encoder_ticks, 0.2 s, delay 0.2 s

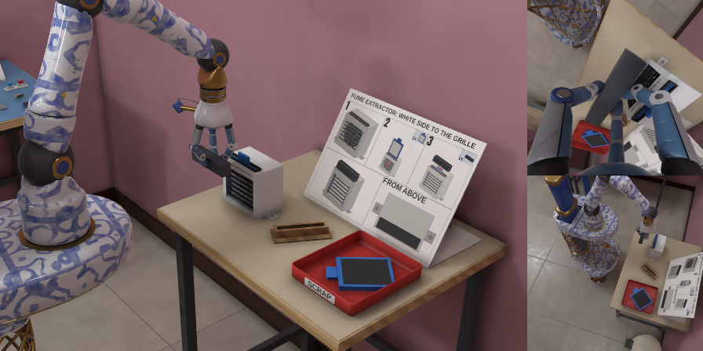R joints -18 15 -18 113 5 54 -9, 450 20 951, -3 -1 -100, 99 13 -3, 22, tips 0 -26 147, 11 10 143, -11 10 143. Torso joints 495. Base. Camera -270 -1384 1736, 46 75 -47, 85 -52 0
1838,2223,1847,3336,2108,2661,1943,22,0,-26,147,11,10,143,-11,10,143,495,0,0,2048

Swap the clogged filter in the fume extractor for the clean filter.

1867,2349,1860,3090,2132,2808,1938,7,0,-10,140,5,3,139,-5,2,139,495,0,0,2048
